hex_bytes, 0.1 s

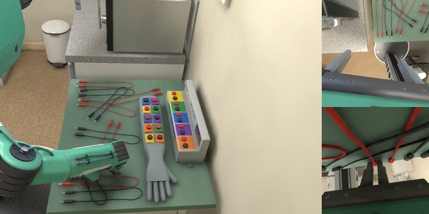R -239 914 622, -80 60 -3, 5 1 -100, 11. L -270 519 1190, 0 100 0, -12 0 -99, 110. Camera 931, 6 67 74, 100 -10 0

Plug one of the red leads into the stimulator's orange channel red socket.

7967DC7217FD8BF7FCFFF801801800800800800000
